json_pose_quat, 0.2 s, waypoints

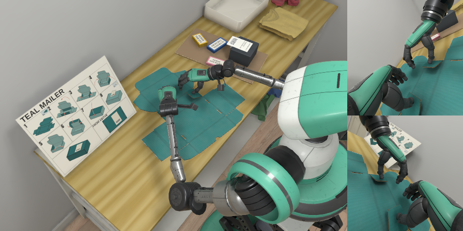R 619 -77 49, 25 25 -94, 71 61 35, 48, tips 15 15 124, 21 78 125, 4 78 125, -12 79 122, -28 81 109. L 619 26 52, 26 -22 -94, -73 60 -33, 47, tips 15 -16 125, 21 -78 126, 4 -78 126, -12 -79 122, -27 -81 109. Base. Camera -33 614 1149, 43 -40 -81, -67 -74 1
{"right": {"position": [0.619, -0.077, 0.049], "rotation": [0.066, 0.408, 0.895, 0.167], "gripper": 0.048, "thumb": [0.015, 0.015, 0.124], "index": [0.021, 0.078, 0.125], "middle": [0.004, 0.078, 0.125], "ring": [-0.012, 0.079, 0.122], "little": [-0.028, 0.081, 0.109]}, "left": {"position": [0.619, 0.026, 0.052], "rotation": [0.071, -0.420, 0.892, -0.154], "gripper": 0.047, "thumb": [0.015, -0.016, 0.125], "index": [0.021, -0.078, 0.126], "middle": [0.004, -0.078, 0.126], "ring": [-0.012, -0.079, 0.122], "little": [-0.027, -0.081, 0.109]}, "base": [0.000, 0.000, 0.000]}

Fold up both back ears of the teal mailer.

{"right": {"position": [0.621, -0.071, 0.040], "rotation": [0.058, 0.437, 0.878, 0.187], "gripper": 0.047, "thumb": [0.016, 0.016, 0.124], "middle": [0.004, 0.079, 0.125]}, "left": {"position": [0.620, 0.021, 0.042], "rotation": [0.063, -0.447, 0.875, -0.174], "gripper": 0.046, "thumb": [0.015, -0.017, 0.124], "index": [0.021, -0.078, 0.125], "middle": [0.004, -0.079, 0.125]}}
